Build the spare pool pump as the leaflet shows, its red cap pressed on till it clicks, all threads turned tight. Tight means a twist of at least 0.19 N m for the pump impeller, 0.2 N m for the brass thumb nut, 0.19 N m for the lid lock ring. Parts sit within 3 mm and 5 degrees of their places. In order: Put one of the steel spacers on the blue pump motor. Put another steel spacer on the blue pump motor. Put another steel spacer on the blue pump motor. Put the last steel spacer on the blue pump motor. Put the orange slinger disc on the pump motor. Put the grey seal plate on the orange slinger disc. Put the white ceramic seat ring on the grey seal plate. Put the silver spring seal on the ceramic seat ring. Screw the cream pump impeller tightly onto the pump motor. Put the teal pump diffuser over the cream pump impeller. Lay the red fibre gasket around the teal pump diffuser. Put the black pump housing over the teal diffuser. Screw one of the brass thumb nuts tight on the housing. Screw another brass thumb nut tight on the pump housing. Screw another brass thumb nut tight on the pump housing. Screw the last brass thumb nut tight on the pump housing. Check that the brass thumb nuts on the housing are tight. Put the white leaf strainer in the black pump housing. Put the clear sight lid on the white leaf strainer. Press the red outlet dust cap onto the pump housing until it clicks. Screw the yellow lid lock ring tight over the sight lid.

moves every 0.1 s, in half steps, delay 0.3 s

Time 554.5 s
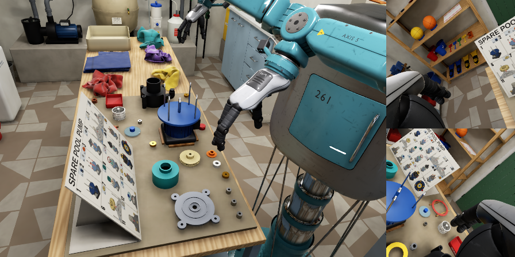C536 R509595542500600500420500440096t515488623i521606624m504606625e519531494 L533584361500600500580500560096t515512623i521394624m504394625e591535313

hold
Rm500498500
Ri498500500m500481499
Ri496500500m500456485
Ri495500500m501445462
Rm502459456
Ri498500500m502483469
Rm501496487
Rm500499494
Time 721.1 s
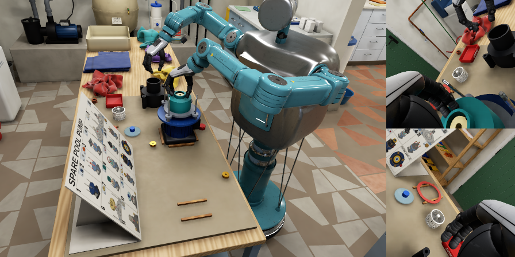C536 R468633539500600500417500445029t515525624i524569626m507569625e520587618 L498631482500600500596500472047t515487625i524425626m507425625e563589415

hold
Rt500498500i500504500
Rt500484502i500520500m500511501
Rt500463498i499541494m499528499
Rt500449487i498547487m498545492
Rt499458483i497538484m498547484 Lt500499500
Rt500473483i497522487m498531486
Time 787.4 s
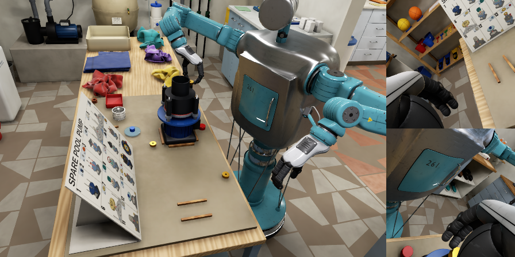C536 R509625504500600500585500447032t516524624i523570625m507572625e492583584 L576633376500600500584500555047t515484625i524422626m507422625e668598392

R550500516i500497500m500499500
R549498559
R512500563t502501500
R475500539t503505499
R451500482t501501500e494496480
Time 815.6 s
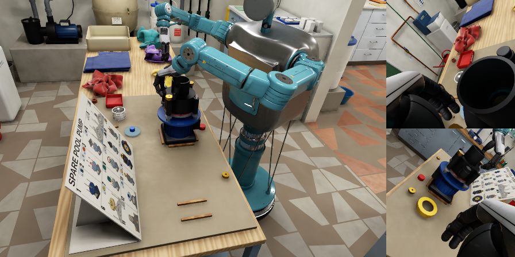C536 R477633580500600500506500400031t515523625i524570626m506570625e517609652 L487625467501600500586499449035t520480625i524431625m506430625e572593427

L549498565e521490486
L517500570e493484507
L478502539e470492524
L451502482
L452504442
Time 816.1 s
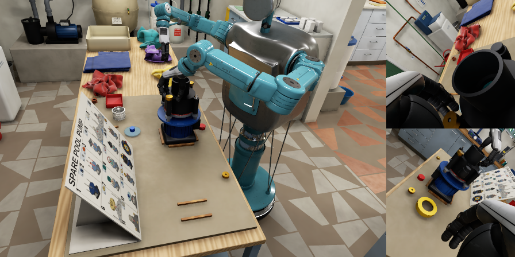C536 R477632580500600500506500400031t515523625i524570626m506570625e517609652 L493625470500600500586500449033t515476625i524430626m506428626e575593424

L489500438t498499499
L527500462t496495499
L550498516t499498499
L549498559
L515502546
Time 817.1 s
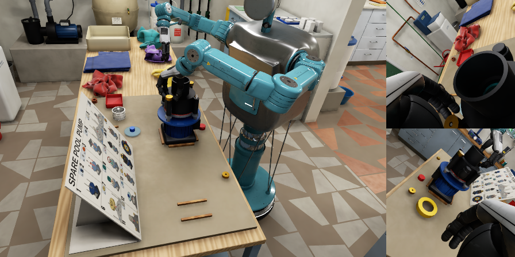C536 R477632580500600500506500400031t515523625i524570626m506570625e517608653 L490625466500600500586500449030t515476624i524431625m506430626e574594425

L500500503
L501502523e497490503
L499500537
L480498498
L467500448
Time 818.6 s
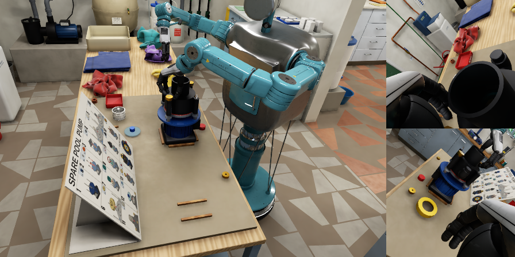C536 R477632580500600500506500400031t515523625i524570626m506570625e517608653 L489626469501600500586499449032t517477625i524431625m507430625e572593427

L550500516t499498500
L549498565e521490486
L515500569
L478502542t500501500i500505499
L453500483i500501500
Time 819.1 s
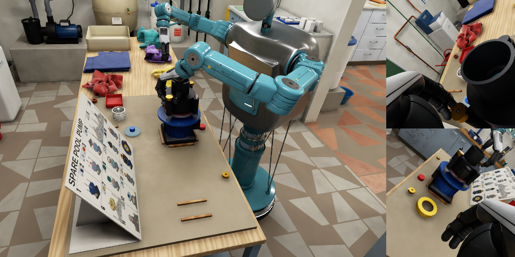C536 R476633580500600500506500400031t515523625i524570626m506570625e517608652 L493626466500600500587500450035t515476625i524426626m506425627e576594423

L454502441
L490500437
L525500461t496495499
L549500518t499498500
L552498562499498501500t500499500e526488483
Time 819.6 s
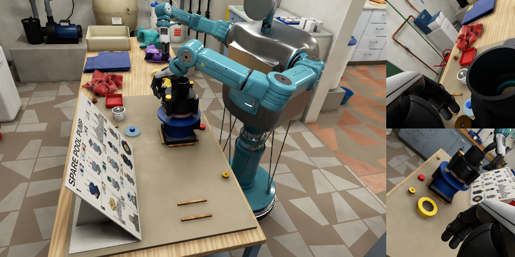C536 R477633580500600500506500400031t515523625i524570626m506570625e517608653 L487626462501600500586500449033t516478625i524430625m507430625e572594426

L535500554500484500500
L514502529501468499500i500506499
L493502499500446500500i500501500m501508498
L483502489500428503500m500508498
L482502487500420503500m499509498
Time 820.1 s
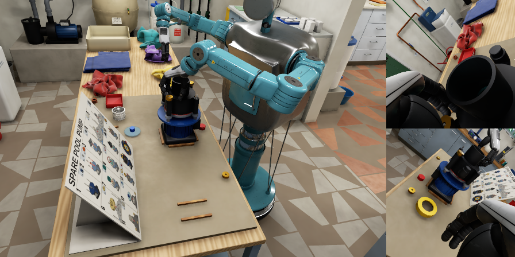C536 R477632580500600500506500400031t515523625i524570626m506570625e517608653 L495626469499600500592500461034t515476625i524430625m507425627e577592423

L484500485500422503500m498509498
L485500489500438503500m498509498e475476524
L488498495499458504500m499507498
L496498499499478501500m500502499
L500500500499492501500m500497501
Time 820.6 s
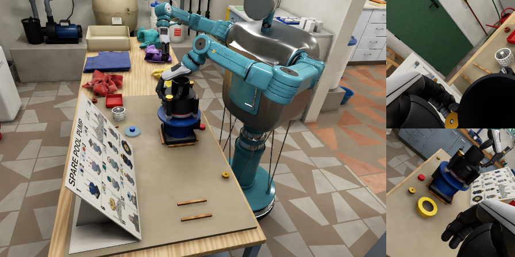C536 R477633580500600500506500400031t515523625i524570626m506570625e517608653 L491626467498600500598502519031t515476625i524430626m506431625e574588426

L500500500m501495501
hold
Lt500496500i500504500m500502501
Lt500494500i500506500m500504501
Lt500494500i500506500m500505500
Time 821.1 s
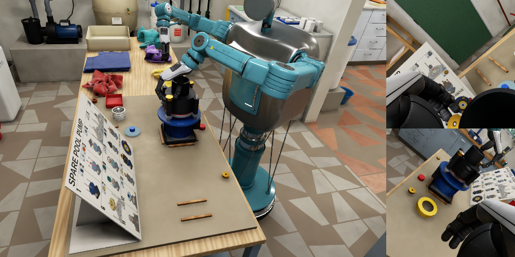C536 R477632580500600500506500400031t515523625i524570626m506570625e517608652 L490626466497600498594504533030t515476625i524430626m506432625e571585428

Lt500499500i500506500m500506500
Li500506500m500506500
Lt501493498i499504499m500503499
Lt502478494i498509497m499507496
Lt504467487i497514494m499512493
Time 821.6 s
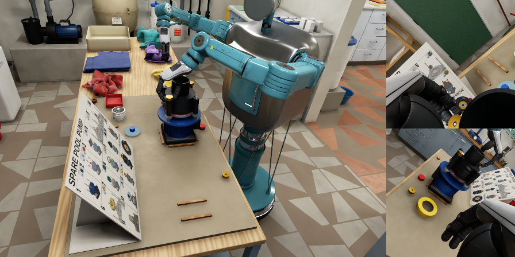C536 R477632580500600500506500400031t515523625i524570626m506570625e517608653 L490626466497600498594504533021t515473625i524437626m507437626e571585428

Lt504464485i497517493m499515492
Lt505465485i497518493m499516493
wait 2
L499500499
L499500499500502500500
L499500499500514500500
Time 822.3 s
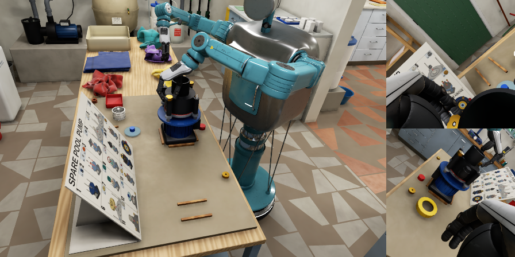C536 R477632580500600500506500400031t515523625i524570626m506570625e517608653 L490626466497600498594504533017t514470624i524438626m505439625e571585428

L499500499500526500500
L499500499500534500500
L499500499500536500500
L499500499500536500500
L499500499500534500500
L499500501500534500500t499466485i497518493m501513493
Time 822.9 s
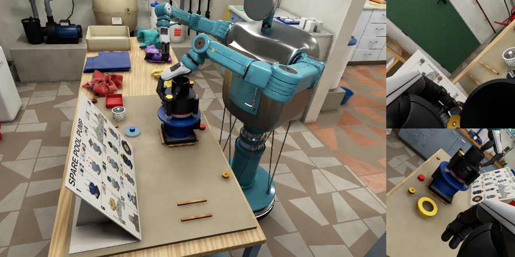C536 R477632580500600500506500400031t515523625i524570626m506570625e517608652 L490626466497600499599503514016t517470624i524439625m504439625e574588426

L499500501501536501500
L499500501501538501500t496466485
L500500503500538500500
L499500504500536500500t494467485m501511494e496506502
L499500504500536500500
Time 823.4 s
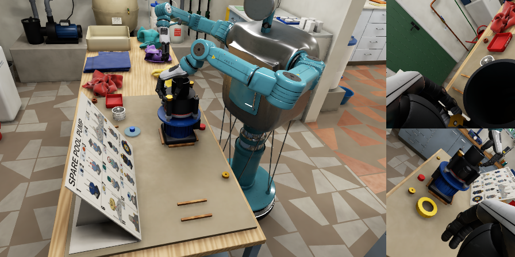C536 R477632580500600500506500400031t515523625i524570626m506570625e517608652 L490626466497600500599503485015t521469624i524438626m504441624e576591424

L499500504500536500500t492467485
L499500504500538500500
L499500504500538500500
L499500504500534500500t491467485
L500500503500522500500
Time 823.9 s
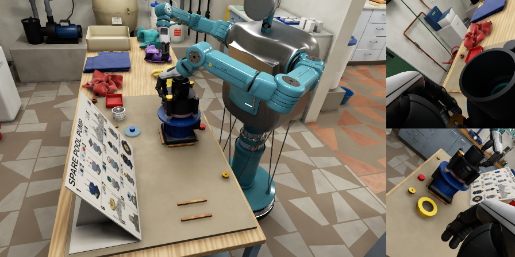C536 R477632580500600500506500400031t515523625i524570626m506570625e517608653 L490626466497600501589503454015t521469624i524438626m505441624e576594424

Lt490467485
L499500504500504500500
Lt489467485m501511495
L500500500500500500500
Lt488467485
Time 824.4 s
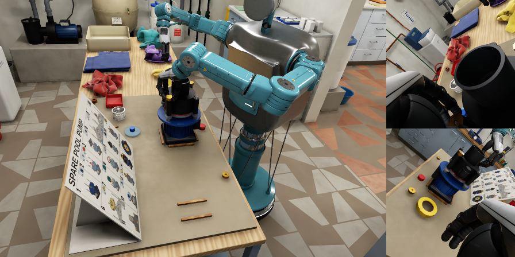C536 R477632580500600500506500400031t515523625i524570626m506570625e517608653 L490626466497600502577503436015t521469624i524438626m505441624e573596425

hold
Lt487467484
L500500500500500500500
hold
hold
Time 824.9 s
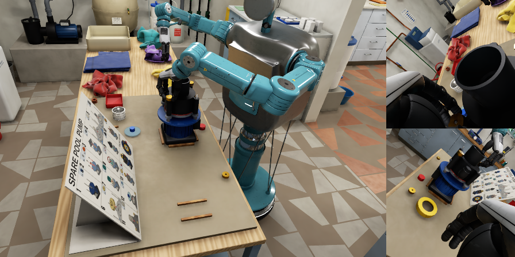C536 R477632580500600500506500400031t515523625i524570626m506570625e517608653 L490626466497600502578504437015t520469624i524437626m505441624e573596425

hold
Lt493468486
L499500501500500500500t495485495i498509497m501506497
L499500504500496500500t501500500i500499500m500501500
L499500504500492500500t500501500m500499500
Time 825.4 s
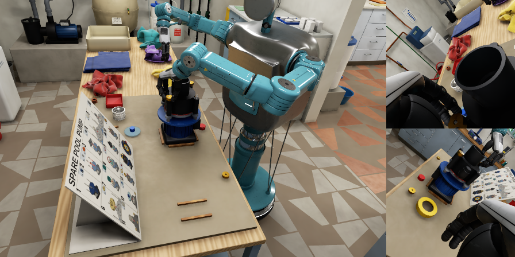C536 R477632580500600500506500400031t515523625i524570626m506570625e517608653 L490626466497600503578504438016t516469624i524437626m505440625e574596425

L500500503500490500500t500501500i500498500m500498500
L500500503500490500500t499501499i500498500m500497500
L501500501500490500500t499502499i500497500m500496500
L501500501500492500500t499505500i500494500m500492500
L500500500t499504500m501493500
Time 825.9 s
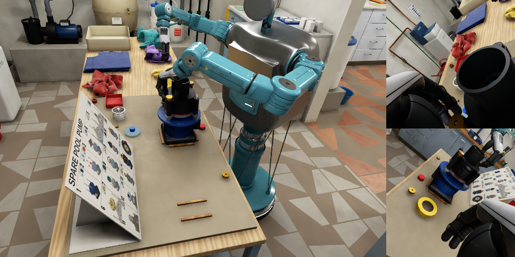C536 R477632580500600500506500400031t515523625i524570626m506570625e517608653 L489626466497600502582504444021t517473625i525435626m505438625e574595424

L500502500499498499500t499502500i499497499m501496500
hold
L500500500500500500500t500499500
hold
L501496499t500502500i500498500m501498500
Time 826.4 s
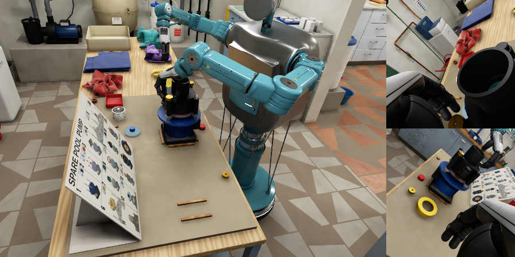C536 R477632580500600500506500400031t515523625i524570626m506570625e517608653 L490626466497600502585503448032t515477624i524430625m506430625e575595424

L508476494500498500500t500502500
L519456485500492500500
L551454463500482500500m500499500
L581464442500470500500e586476454
L596472428500464497500e607480452
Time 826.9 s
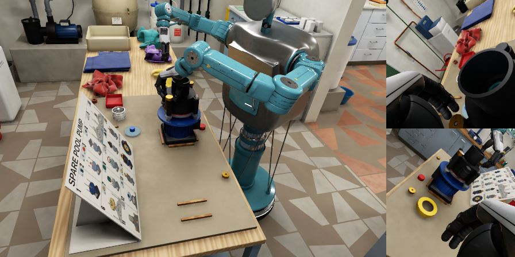C536 R477633580500600500506500400031t515523625i524570626m506570625e517608653 L490624466497600502585503448035t515478624i524428625m507429625e575594424

L600480427500464497500
L600492427500464497500
L600508427500464497500
L589538433500462497500
L578570442500460497500
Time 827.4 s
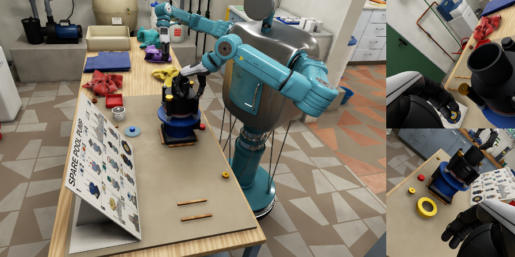C536 R477632580500600500506500400031t515523625i524570626m506570625e517608653 L513615449497600501597503475036t515478624i524428625m507428625e603589412

L563596452500460497500
L552608461500462497500
L547612467500464497500e560530506
L544612467500464497500e550524508
L544610467501464499500
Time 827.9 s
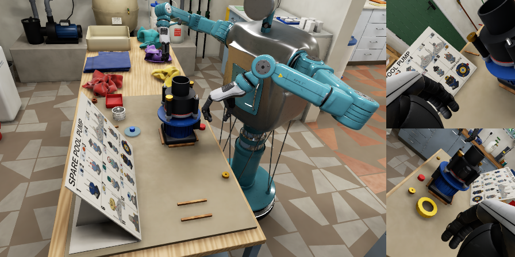C536 R477632580500600500506500400031t515523625i524570626m506570625e517608653 L535631433498600500599502512036t515478624i524428625m507428625e628598411

L541604470500466500500
L534582477499474499500
L523556483499482499500
L511528491
L503510497500498500500
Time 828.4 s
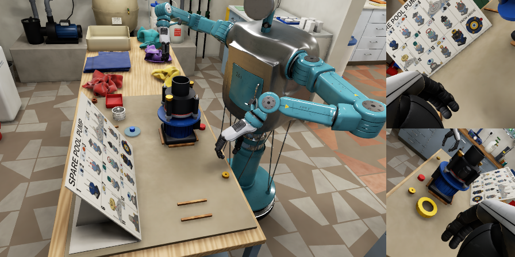C536 R477632580500600500506500400031t515523625i524570626m506570625e517608653 L547660424500600500590500543036t515478624i524428625m507428625e639605413

hold
L500500500
L500502500
L494518500
L487534502
L485544502
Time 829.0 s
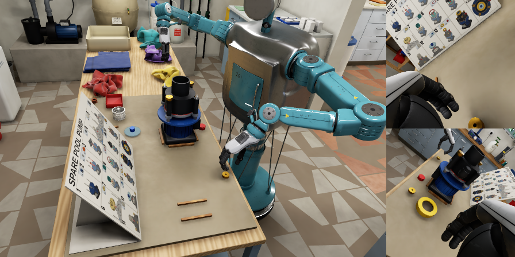C536 R477632580500600500506500400031t515523625i524570626m506570625e517608653 L549665423500600500588500548036t515478624i524428625m507428625e640606413

L487548502
L494544500
L497534500
L499518499
hold
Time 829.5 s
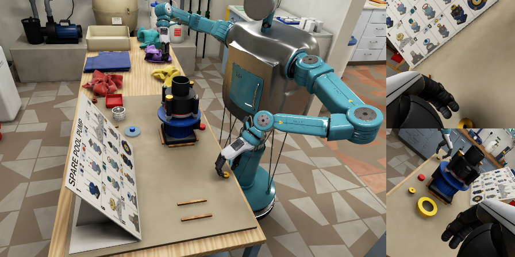C536 R477633580500600500506500400031t515523625i524570626m506570625e517608653 L546674423500600500588500548036t515478624i524428625m507428625e636609412

hold
Lt500498500i500502500m500502500
Lt500495500i500504500m500505500
hold
Lt500496500i500504500m500505500
Lt500497500i500504500m500505500
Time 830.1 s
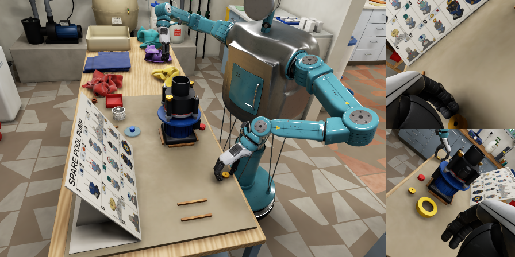C536 R477632580500600500506500400031t515523625i524570626m506570625e517608653 L546679423500600500588500548034t515478624i524429625m507429625e635611412

Lt500497500m500505500
Lt500496500i500504500m500505500
Lt500501500i500504500m499500500
Li500504500
Lt500495499i500500499m500503499
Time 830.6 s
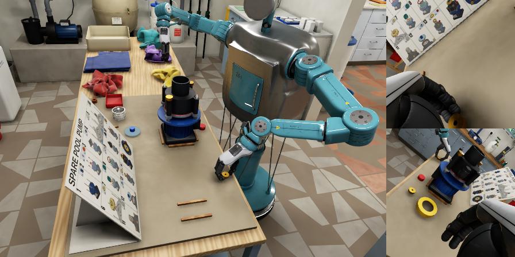C536 R477632580500600500506500400031t515523625i524570626m506570625e517608653 L546679423500600500588500548022t515473624i524435625m507436625e635611412

Lt501488497i499502499m500506498
hold
Li499504499
Lt500490498m500505498
Li500505499
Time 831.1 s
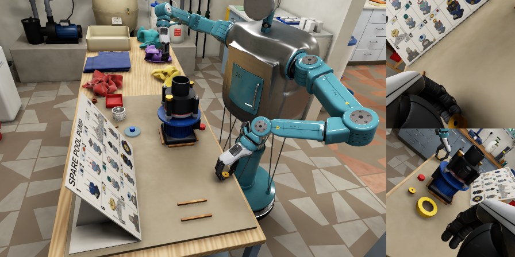C536 R477632580500600500506500400031t515523625i524570626m506570625e517608653 L546679423500600500588500548019t516471624i524436625m506438625e635611412

Lm500506498
Lt500489497
L499496501
L499476504i499505499
L493452510500494500500
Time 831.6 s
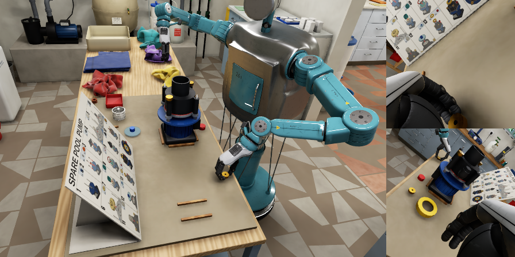C536 R477632580500600500506500400031t515523625i524570626m506570625e517608653 L546679423500600500588500548019t516471624i524436625m506438625e635611412

L483426525500478500500t500488497i499506498e467480491
L470408541500464500500m500507497
L462400550500456500500t501486496i499507498
L461400554500454500500
L460398555499454499500e370464505
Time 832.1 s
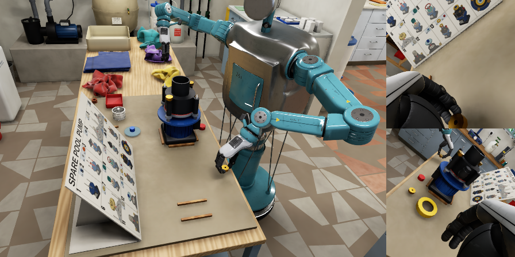C536 R477632580500600500506500400031t515523625i524570626m506570625e517608653 L544669426500600500584500554019t516470624i524436625m506438625e632608412

L460398555499452499500e366440518
L459400560501452499500e374406533
L459404565501452499500e383382553
L458414575499452499500e392372572
L457426585499450499500e405374594
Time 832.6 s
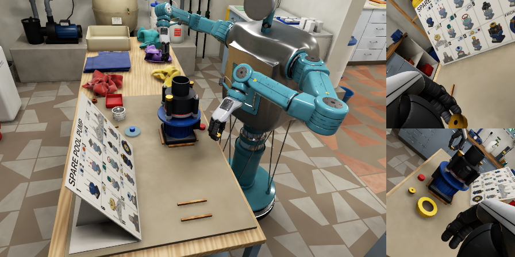C536 R477632580500600500506500400031t515523625i524570626m506570625e517608653 L534643440500600500555500584018t516470624i524436625m507438625e602600412

L458444592500452500500e414392611
L461462592500456500500e428416613
L469478575500466500500e449440597
L480488555500478500500e469464569
L488496527501490501500e486484536
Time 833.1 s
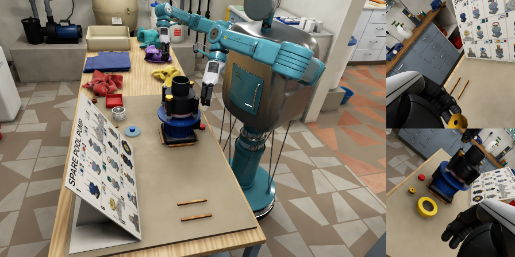C536 R477633580500600500506500400031t515523625i524570626m506570625e517609652 L522622461500600500512500599018t516470624i524436625m507438625e575568433

L495498509
hold
L501498499500500500500
L499502499
L493514499e498496509
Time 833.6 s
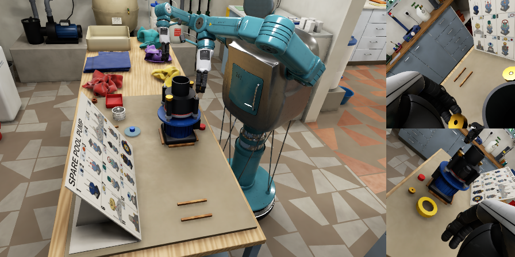C536 R477633580500600500506500400031t515523625i524570626m506570625e517609652 L517618473500600500494500600018t516470624i524436625m507438625e567559449

L486524501e495492517
L490518502e496490516
L499508504e499490513
L504502501e506486508
L506502497e507486507
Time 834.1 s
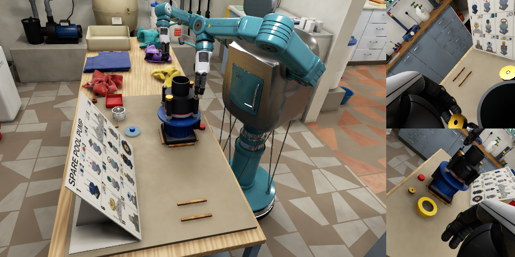C536 R477633580500600500506500400031t515523625i524570626m506570625e517609652 L516621473500600500494500600018t516470624i524436625m507438625e566558451

L503502494
L500502494
L497502497
L496502502
L499504501
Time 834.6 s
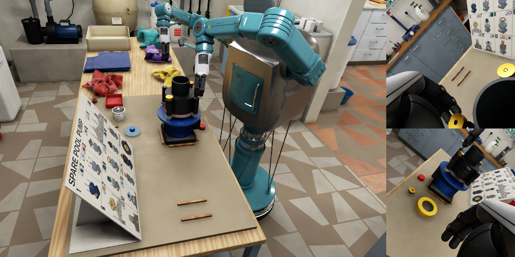C536 R477632580500600500506500400031t515523625i524570626m506570625e517608653 L516622473500600500494500600018t516470624i524436625m507438625e567556452

L501504501
L501504501
L500504500
hold
hold
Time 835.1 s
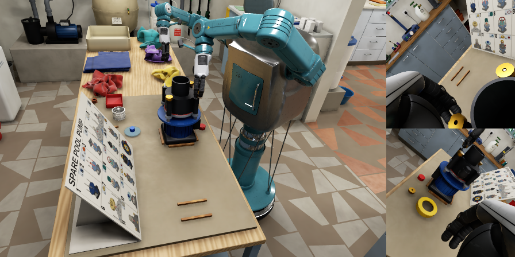C536 R477633580500600500506500400031t515523625i524570626m506570625e517608653 L516623473500600500494500600018t516470624i524436625m507438625e567556452

hold
L500504500500530500500
L500508500500562500500
L501506499500580500500
L501502499500580500500t501489497i499505498m499505498e545500449
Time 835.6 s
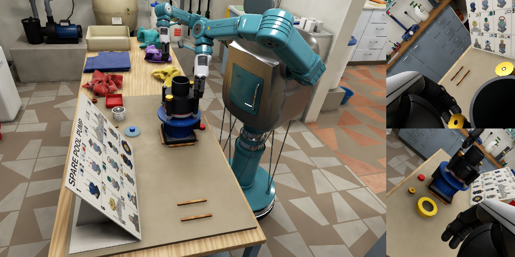C536 R477633580500600500506500400031t515523625i524570626m506570625e517608653 L516624473500600500496500600018t516470624i524436625m507438625e567556452

L500500500500552500500t500496499i500502499m500502499
Lt499500500i500499500m500499500
Lt499501500i500499500m501498500
L501500501500500500500t499502500i500498500m500498500
Lt500503500i500498500m500498500
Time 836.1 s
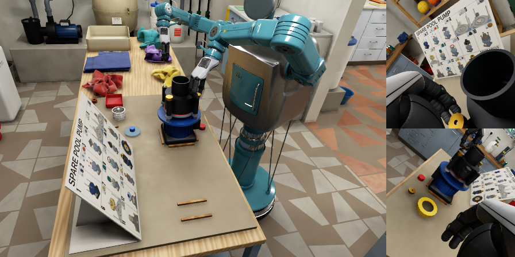C536 R477632580500600500506500400031t515523625i524570626m506570625e517608653 L516625472500600500552500585019t516471624i524435625m506438625e575556442

L500500500t500504500i500496500m500496500
hold
Li500498500m500496500
hold
L497500500
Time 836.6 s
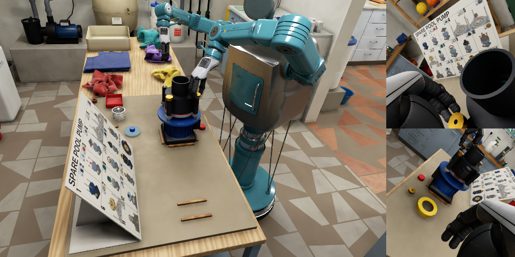C536 R477632580500600500506500400031t515523625i524570626m506570625e517608653 L516625472500600499552500585029t516475624i524431625m507433625e576556441

L475500501
L462500497
L502502480
L551500465t499500500
L563498488
